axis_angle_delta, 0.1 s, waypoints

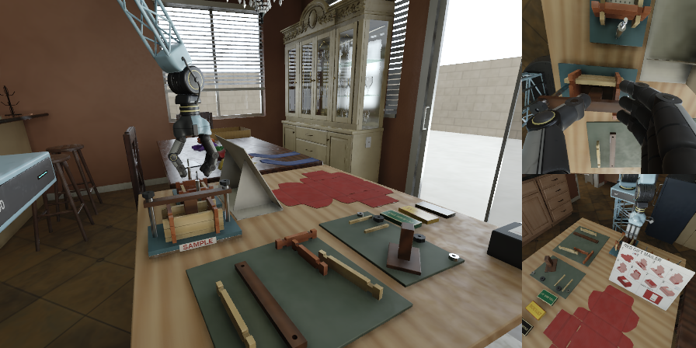R 539 284 213, 1 1 -100, 100 2 1, 49, tips 0 -44 176, 30 26 178, 0 28 178, -30 26 178. Base. Camera 411 -574 439, 37 88 -29, 92 -40 -4

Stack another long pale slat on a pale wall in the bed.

position: -0.7 -10.2 -1.4; rotation: 0.36 0.33 -0.87 1.9; gripper: 2.5; thumb: 0.0 2.0 0.0; index: 0.0 -0.4 0.0; middle: 0.0 -0.5 0.0; ring: 0.0 -0.4 0.0
base: 0.0 0.0 0.0
